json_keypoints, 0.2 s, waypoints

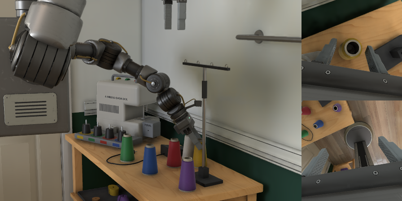R 456 27 539, 0 0 -100, 0 -100 0, 110. L 669 336 90, 53 -25 -81, -43 -90 0, 63. Base. Camera 39 -1218 544, 26 95 -17, 96 -27 0
{"right": {"points": [456.5, 26.7, 659.2, 456.4, 91.6, 539.2, 456.4, -38.4, 539.3]}, "left": {"points": [605.2, 367.0, 186.6, 650.9, 298.8, 89.6, 686.7, 374.1, 89.4]}, "base": [0.0, 0.0, 0.000]}

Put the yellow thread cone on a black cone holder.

{"right": {"points": [456.1, 26.5, 659.3, 456.1, 91.5, 539.2, 456.1, -38.5, 539.3]}, "left": {"points": [604.6, 367.6, 184.6, 650.5, 299.6, 87.6, 686.2, 374.9, 87.5]}}
